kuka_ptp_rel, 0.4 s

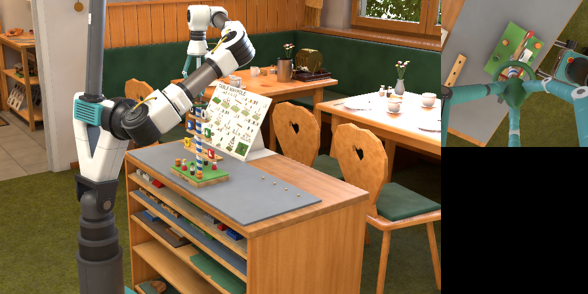R joints 134 22 -100 82 -57 99 71, 504 4 1120, -2 1 -100, -98 19 2, 23, tips 0 -18 199, 16 9 199, -15 8 199. Torso joints 241. Base. Camera -987 -1546 1628, 68 66 -32, 69 -72 0

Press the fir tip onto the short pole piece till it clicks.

PTP_REL {A1 -0.69, A2 0.35, A3 -0.22, A4 1.13, A5 -0.54, A6 -0.95, A7 0.45}
GRIP(7.5)
SET_thumb({thumb_x 1.0, thumb_y 7.0, thumb_z -2.8})
SET_index({index_x -9.0, index_y -5.4, index_z -4.9})
SET_middle({middle_x 9.3, middle_y -5.1, middle_z -4.9})
